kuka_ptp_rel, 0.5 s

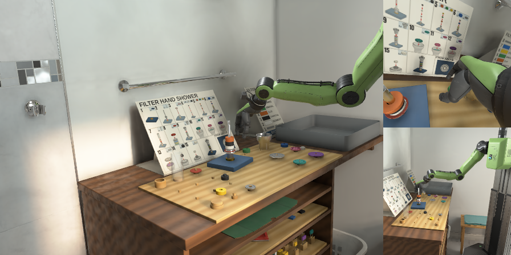R joints 21 27 75 -69 63, 586 -437 103, 19 10 -98, 46 -89 0, 29, tips 15 17 124, 15 77 126, 6 44 74, -10 41 66. Torso joints 804. Base. Camera 513 915 427, 19 -96 -21, -98 -19 -6

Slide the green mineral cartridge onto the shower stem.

PTP_REL {A1 -0.01, A2 2.33, A3 -9.81, A4 7.42, A5 4.25}
GRIP(28.5)
